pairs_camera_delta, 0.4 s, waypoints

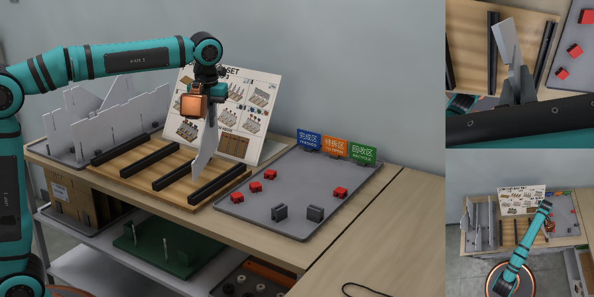R -39 -77 1612, 4 89 45, 96 9 -27, 5. Base. Camera 827, -5 -90 -44

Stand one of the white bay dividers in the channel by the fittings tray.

position x=+50 y=+37 z=-34 rotation rx=+0.5 ry=+19.3 rz=+9.3 grip=-5 | base forward=+0 left=+0 turn_left=+0.0
